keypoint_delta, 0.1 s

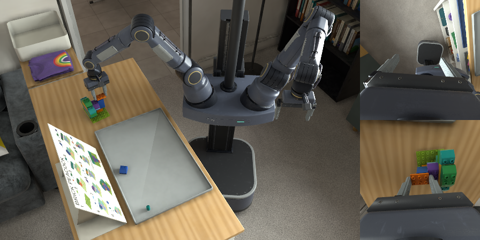R -417 1248 1277, -1 100 -1, -83 -1 -56, 47. L 427 1039 936, 0 100 0, -100 0 7, 110. Base. Camera 1348, -1 75 66, 100 1 0

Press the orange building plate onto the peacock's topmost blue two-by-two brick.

R499498499494499496510501507 L498499500500500500500500500 B500500500
